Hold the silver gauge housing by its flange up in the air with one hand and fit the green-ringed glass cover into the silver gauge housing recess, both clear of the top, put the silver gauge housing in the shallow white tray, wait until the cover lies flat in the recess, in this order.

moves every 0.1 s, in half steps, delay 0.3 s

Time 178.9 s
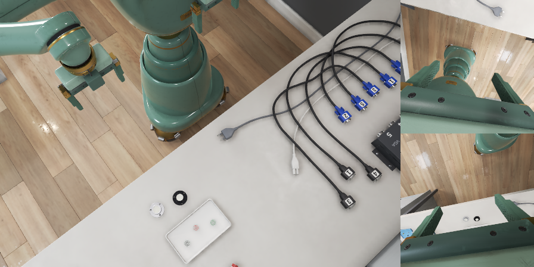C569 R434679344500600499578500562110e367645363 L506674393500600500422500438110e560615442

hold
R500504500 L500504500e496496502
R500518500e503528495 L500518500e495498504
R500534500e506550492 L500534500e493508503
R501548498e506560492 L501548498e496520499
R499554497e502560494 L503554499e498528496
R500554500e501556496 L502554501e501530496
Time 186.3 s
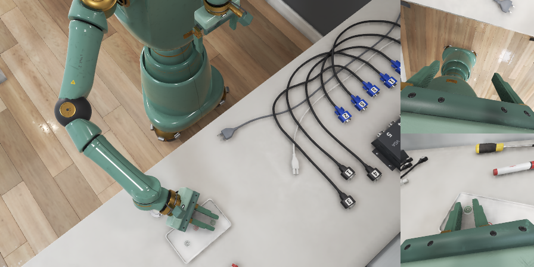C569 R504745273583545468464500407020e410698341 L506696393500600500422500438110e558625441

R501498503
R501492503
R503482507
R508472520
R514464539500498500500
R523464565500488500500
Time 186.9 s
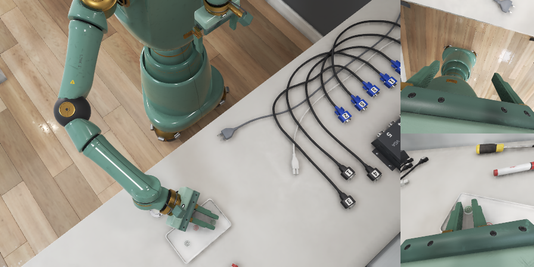C569 R504744273583545468464500407019e410698341 L506696393500600500422500438110e558625441

R533466586500476500500
R537474594500470500500
R539480598500470500500
R537486601502470501500
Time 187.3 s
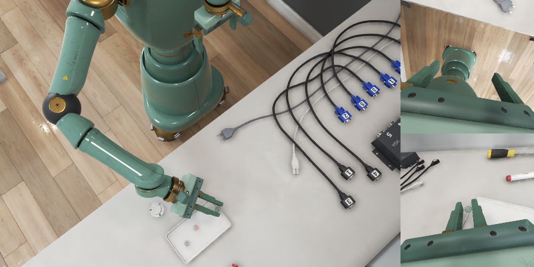C569 R508737283585545472469500405019e406691340 L506696393500600500422500438110e558625441

R537488601500468500500
R537490601500468500500
R537496601501470498500
R537498601501470498500
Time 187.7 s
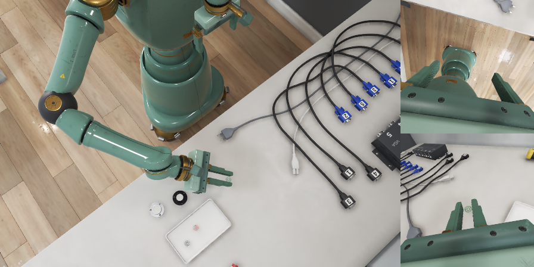C569 R517733304589546491490500400019e405689340 L506696393500600500422500438110e558625441

R537500601500470500500
R535504600500470500500
R535506600500468500500
R534508599500468500500
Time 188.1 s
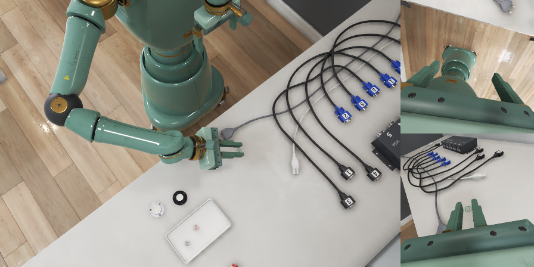C569 R525732326588545512513500401019e408690339 L506696393500600500422500438110e558625441

R533512596500470500500
R533518596500472500500e549516500
R531522592500472500500e552518502
R526526579502480501500
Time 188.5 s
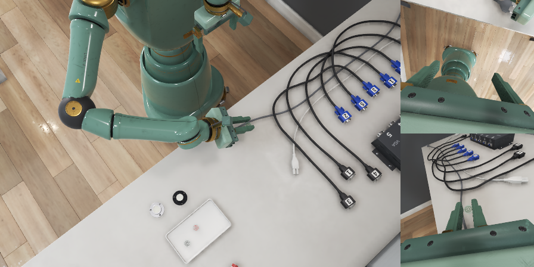C569 R533734347583546531535500406019e415693338 L506696393500600500422500438110e558625441

R522528564502490501500
R515528542
R509526526
R505518513
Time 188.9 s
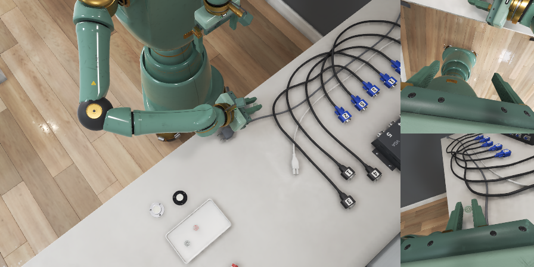C569 R540740366576546545551500414019e426697339 L506696393500600500422500438110e558625441

R501512506
R499508502
R499504502
hold
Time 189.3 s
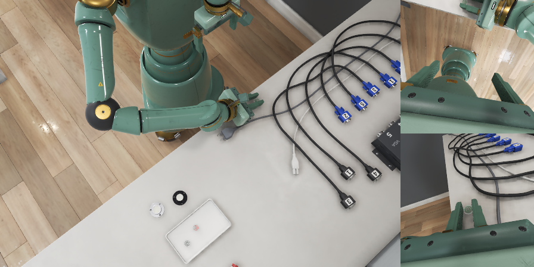C569 R542745371576546546551501414019e430700340 L506696393500600500422500438110e558625441

hold
hold
R500498500500500500510
hold
hold
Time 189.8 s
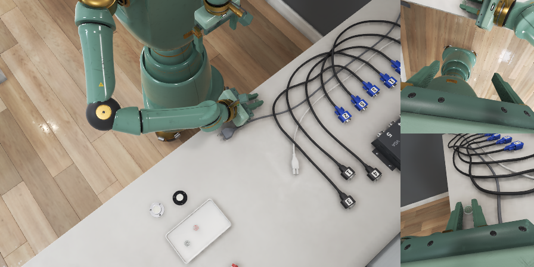C569 R542746371576546546551501414019e430701340 L506696393500600500422500438110e558625441

hold
R498494499
R495484497
R486474488498500499513
R472466473
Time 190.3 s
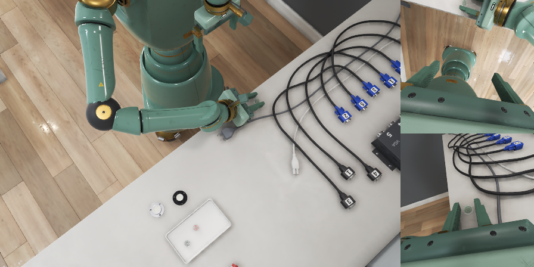C569 R542746371576546546551501414029e430701340 L506696393500600500422500438110e558625441

R457464453500506500516
R446468438500516500500
R437474429500522500500
R435478425501524498500
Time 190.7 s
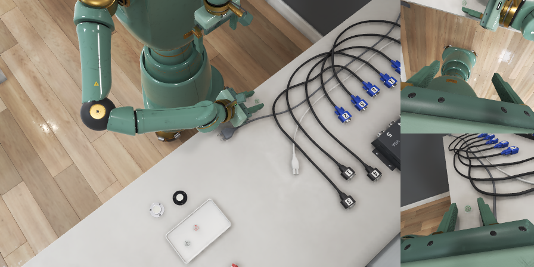C569 R539741368576546545551500414042e426698339 L506696394500600500422500438110e558625441

R435482425501524498500
R435488425500524500500
R434490423500522500500 L507502497500500500486
R433492422502524501500 L517510490
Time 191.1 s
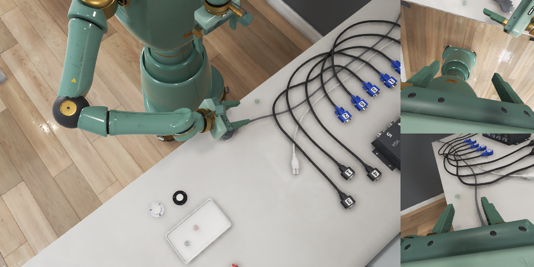C569 R525735353583545533538500407056e409693339 L506696393500600500422500438110e558625441

R434494423500524500500 L533524477500500500487
R433496424500524500500 L551538465
R433498422500524500500 L563548459500500500487
R433498422500524500500 L565552455
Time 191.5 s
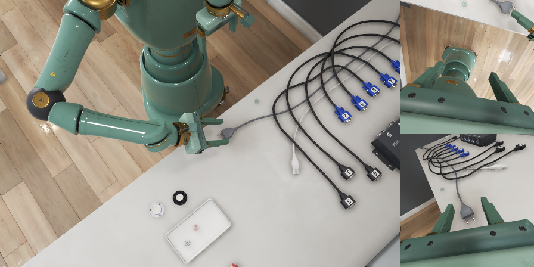C569 R510733336587545518520500402056e394690344 L507697392500600500422500438096e559626441

R433500424500524500500 L564556457498498499486
R432500423500524500500 L560560459
R432502423500524500500 L556562461500500500487
R432506423499524502500 L552566463
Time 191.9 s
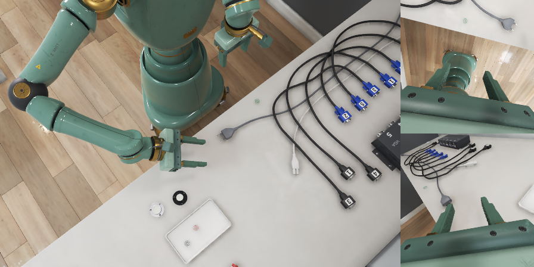C569 R495732319589545502502501400056e384687349 L520707383500600500422500438070e565635438

R430508422497524501500 L549574468498500499486
R432510423498524499500 L541578473
R437514429500522500500 L530576477
R448516442500518500500 L519568487
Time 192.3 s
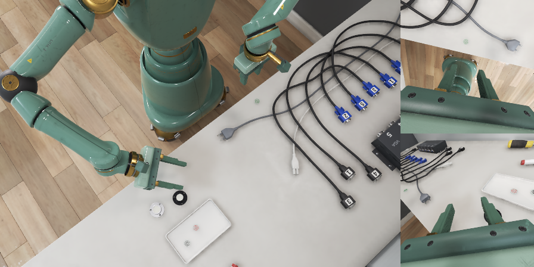C569 R480733302588546486484501401056e378684353 L532721375500600501422500437043e569647434

R463518459500514500500e497512505 L510552492497500501500
R476518476499512502500e501518503 L504536498
R489514488e501512503 L502520501
R495506497 L499506502
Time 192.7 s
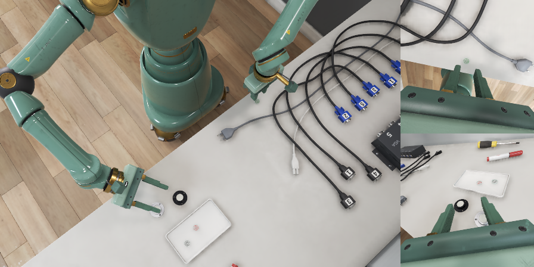C569 R466736287585545472469500405056e376685354 L539737370500600501422501437029e570660431

hold
hold
hold
hold
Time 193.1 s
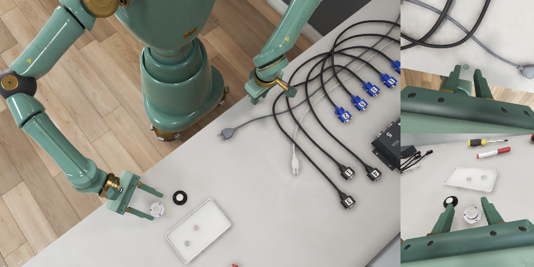C569 R463739283583546468464500407056e376687355 L540743370500600500422500437029e571663431

R502508497 L499508504
R502518494 L500516507
R501522496 L501520506
R500522500 L499520504
R499520502 L499516502
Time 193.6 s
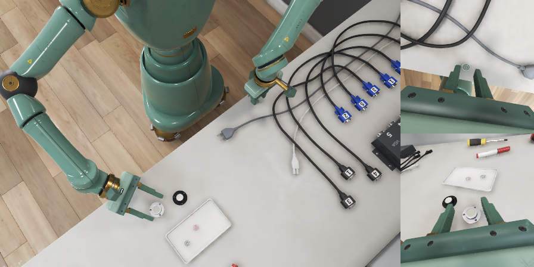C569 R463741282583546468464500407056e376688354 L540744370500600500422500437029e571663431

R500514500e502518504 L499510502
R500508500e501518506 L500506500
L500504500
hold
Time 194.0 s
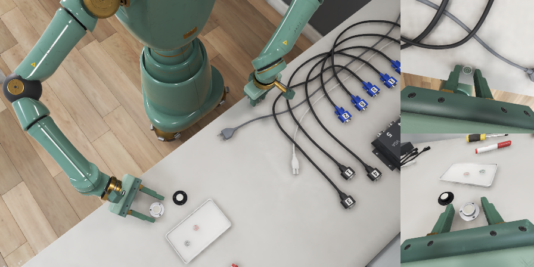C569 R463745282583546468464500407056e378691354 L540748370500600500422500437029e571666431

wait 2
R499500502
R497502501500500500497 L499498502500500500497
hold
R499500502500500500497 L499500502500500500497
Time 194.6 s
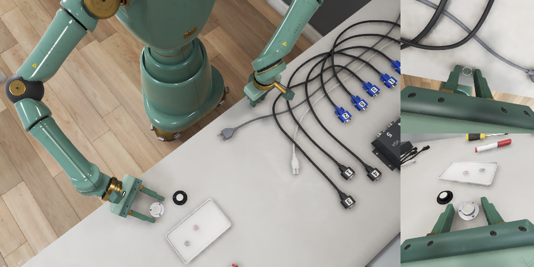C569 R463746282583546468464500407056e378693355 L540749370500600500422500437029e571667431

hold
R501498503500500500497 L500498500500500500497
L500498500
R500498500500500500497 L499498502500500500497
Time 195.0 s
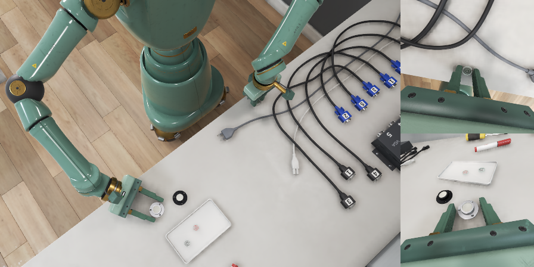C569 R463747282583546468464500407050e378693355 L540748370500600500422500437023e571667431

hold
R499500502500500500497 L502500501
hold
R499498502
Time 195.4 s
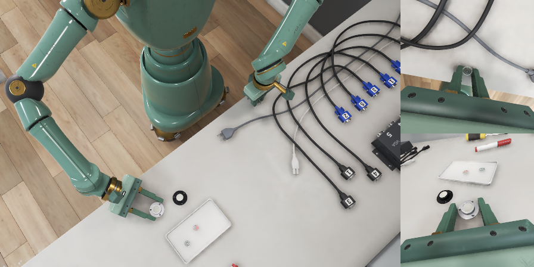C569 R463746282583546468464500407044e378693355 L540748371500600500422500437020e571667430

R502492501 L499496502
R503482502e495500504 L499492502
R509466511e488492506 L500484500
R520454524e488482504 L500478500
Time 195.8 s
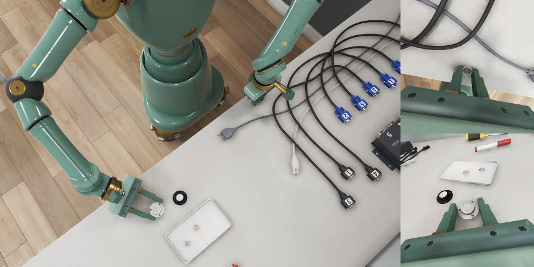C569 R462746282583546468464500407043e378693355 L540749371500600500422500437019e571667431

R540450540500492500500e493478500 L498472499500502500500
R555454558500482500500e502484494 L498466499500506500500
R564460566501478498500e505490493 L498464496500508500500
R567468571501474498500 L499464494500508500500
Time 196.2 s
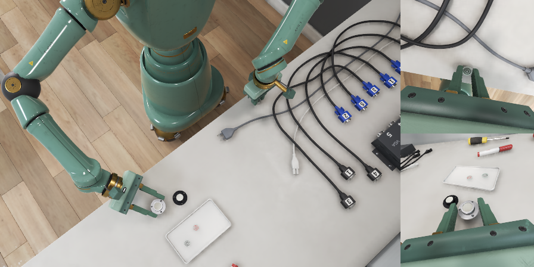C569 R465740284583546468464500407043e376691356 L540746370500600500422500437019e571665431

R571476574500472500500 L498466492500508500500
R571482574500472500500 L500466490500508500500
R571484574500474500500 L498466489500510500500
R568486574500474500500 L497468486500510500500
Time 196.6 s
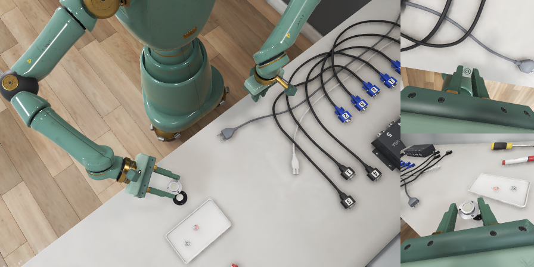C569 R479732298587545481478500402043e377689354 L540738370500600500419500441019e571661431

R568488574500472500500 L495470482500508500500
R570492575501472498500e544518479 L496472478500508500500
R570492575501474498500 L495476475500508500500
R568492574500474500500 L495480472500508500500
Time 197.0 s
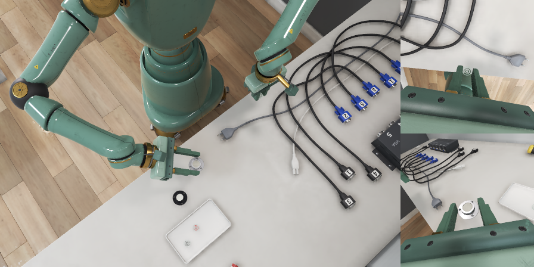C569 R494728314589546499498500400043e383693351 L539731367500600500415500447019e569658431

R567496576500472500500 L494484469498510499500
R566496573500474500500 L494488469498510499500
R559496563500478500500 L495492472500508500500
R547498555500480500500 L495494475500506500500
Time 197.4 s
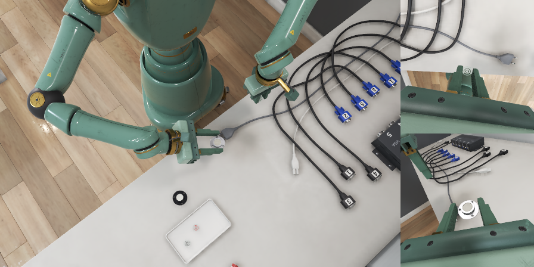C569 R510727330587546517519500402043e394697346 L538726361499600500412500453019e565658427

R533498540500486500500 L496498481498504499500
R523498526500490500500 L496498488498502499500
R512498514 L498498496
hold
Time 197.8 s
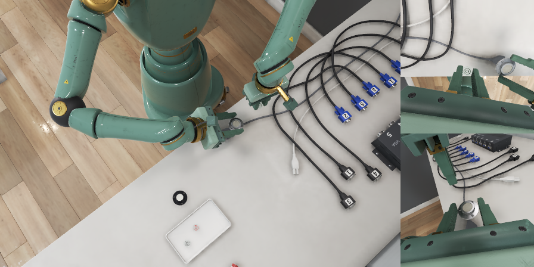C569 R523726343583546532536500407043e407702343 L537724355499600501409500458019e559660423

hold
hold
hold
hold
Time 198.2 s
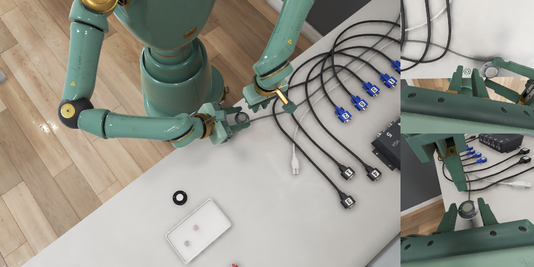C569 R527726347581546536540500408043e410703342 L537724353500600500409500459019e558660422

R499500502
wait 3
R513498509500500500493
R527498517
R540496520498500499493
R541494521498500499504
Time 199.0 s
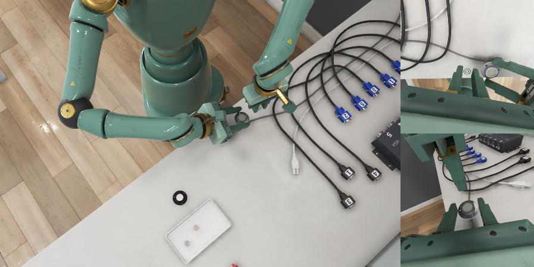C569 R527727347581546536540500408043e410703342 L537724353500600500409500459019e558660422

R535494520
R527494517
R518494510
R510496507
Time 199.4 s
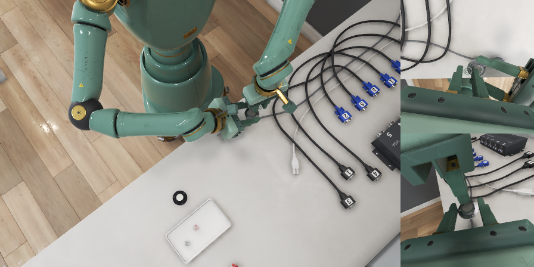C569 R535726351581546536540500408043e417703342 L537724353500600500409500459019e558660422

hold
hold
R500498500
hold
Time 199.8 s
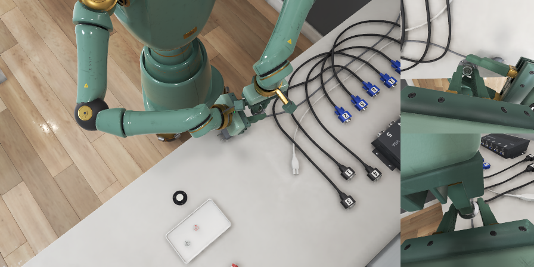C569 R539725353582546536540500408043e421703341 L537724353500600500409500459019e558660422

L500500500
L498502499
L498502499
L498502499
L499504502
hold
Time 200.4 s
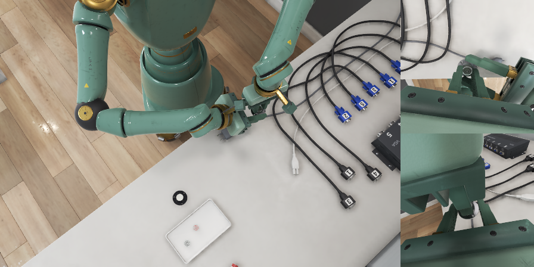C569 R539725353582546536540500408043e421703341 L537724353500600500409500459019e558661422

L499502502
L500502500
hold
hold
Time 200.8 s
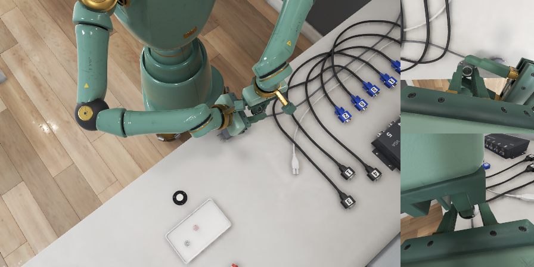C569 R539725353582546536540500408043e421703341 L537725353500600500409500459019e558661422

L499500502
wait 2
L499500502500502500506
hold
L500500500500500500500
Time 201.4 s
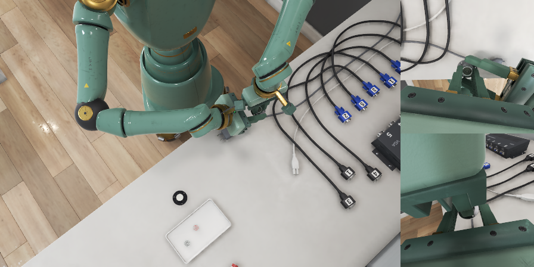C569 R539725353581546536540500408043e421703341 L537725353500600500409500459019e558661422

hold
hold
L501496503
L502488504
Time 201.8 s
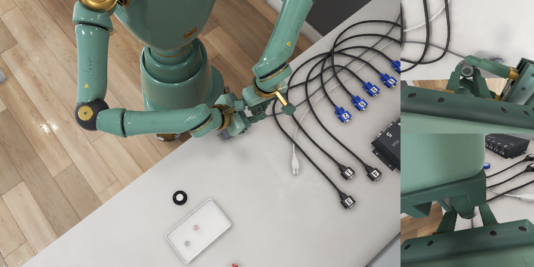C569 R539725353582546535540500408043e422703341 L537725353500600500409500459025e558661422

L510476507
L519468511
R498504496 L533462516
R494510488 L542460520
R489512478 L547466523
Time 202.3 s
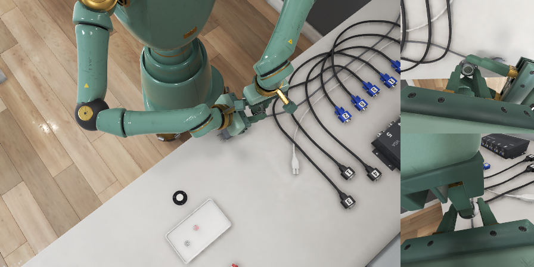C569 R539725353582545536540500408043e421703341 L538723353500600500409500459025e558660423

R481510465 L546474522
R472508442500506500500 L541480521
R464506422500512500500 L535486517
R460504411500522500500 L524490512
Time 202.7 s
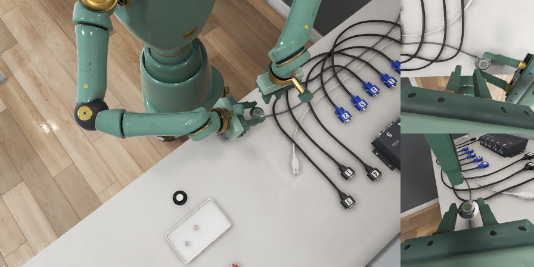C569 R538727350582546536540500408043e421704342 L547715357500600500409500459025e564656428

R460504407500530500500 L514494507
R461504405500534500500 L507496505
R463502406500534500500
R460504407500534500500
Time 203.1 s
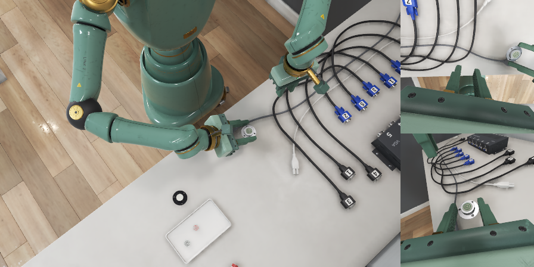C569 R530728335585546528531500405043e414704342 L554712360500600500409500459025e569654432

R459506408500534500500
R460506407500536500500
R460508407497536501500
R457512407497536501500
